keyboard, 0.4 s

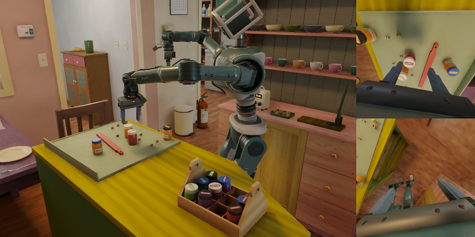R -64 323 1774, 0 100 0, -2 0 100, 110. L -233 465 1264, -10 98 15, -83 0 -56, 65. Base. Camera 624, 0 34 94, 100 1 0

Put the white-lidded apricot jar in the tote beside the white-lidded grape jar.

L> a26 f16 w86 i1 e5
